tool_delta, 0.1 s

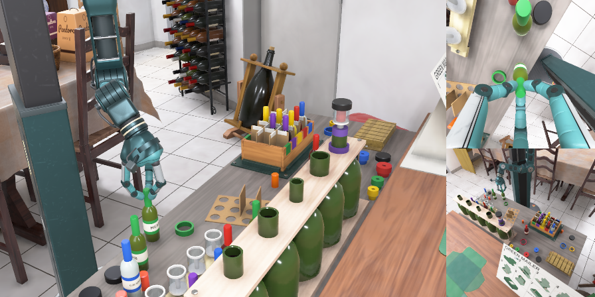R -207 613 1014, 0 100 0, -82 0 57, 11, tips 0 -14 151, 12 7 152, -11 7 152. Base. Camera 751, -2 44 90, 100 4 0

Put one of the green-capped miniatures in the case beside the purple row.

R497499472500500496499t500521488i473485480m527485480 B500500500
